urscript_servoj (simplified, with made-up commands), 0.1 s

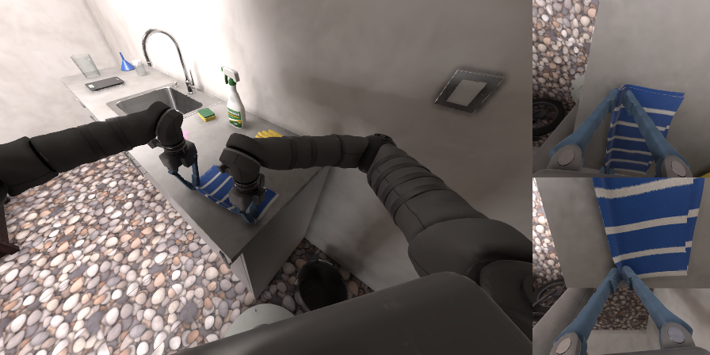R joints 75 25 -80 120 -144 125 5, 385 -38 23, 0 0 -100, 71 -71 0, 6. L joints 89 32 -94 91 -123 103 -108, 566 144 23, 0 0 -100, 71 -70 0, 8. Camera 97 -18 516, 66 -16 -74, -23 -97 0
right: servoj([1.3058, 0.4334, -1.3966, 2.1028, -2.5120, 2.1756, 0.0828])
right: rq_move(243)
left: servoj([1.5608, 0.5646, -1.6482, 1.5849, -2.1410, 1.7942, -1.8886])
left: rq_move(240)

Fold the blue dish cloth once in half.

right: servoj([1.3021, 0.4303, -1.3974, 2.1070, -2.5141, 2.1742, 0.0900])
right: rq_move(191)
left: servoj([1.5610, 0.5711, -1.6496, 1.5913, -2.1400, 1.7948, -1.8892])
left: rq_move(190)
